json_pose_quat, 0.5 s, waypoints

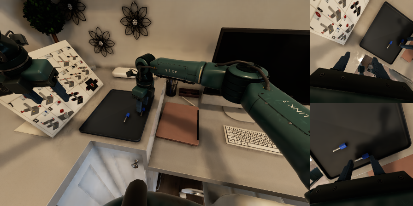R 563 -4 51, 4 13 -99, 85 -52 -3, 49. L 444 258 212, 29 0 -96, 1 -100 0, 66. Base. Head -7 40. Camera 114 -10 442, 76 -9 -64, -12 -99 0
{"right": {"position": [0.563, -0.004, 0.051], "rotation": [0.047, -0.870, -0.488, -0.049], "gripper": 0.049}, "left": {"position": [0.444, 0.258, 0.212], "rotation": [0.002, -0.990, -0.004, -0.144], "gripper": 0.066}, "base": [0.000, 0.000, 0.000], "head": [-0.120, 0.699]}

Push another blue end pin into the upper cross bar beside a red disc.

{"right": {"position": [0.569, -0.014, 0.060], "rotation": [0.073, -0.989, -0.127, -0.014], "gripper": 0.019}}
